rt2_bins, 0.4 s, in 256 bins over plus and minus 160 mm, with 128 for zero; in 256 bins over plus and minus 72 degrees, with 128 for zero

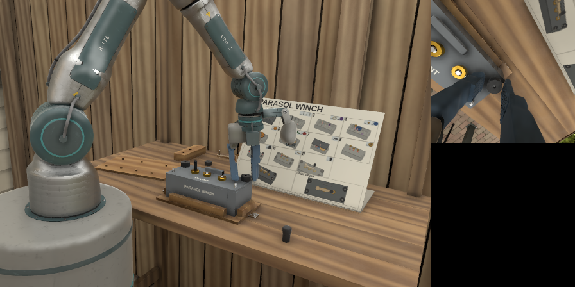R 473 -187 97, 7 -6 -100, 72 -68 9, 36. Base. Camera -322 -802 465, 70 66 -27, 70 -72 4

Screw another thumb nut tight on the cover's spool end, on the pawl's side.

0 132 139 128 127 129 216 153 128 128 128
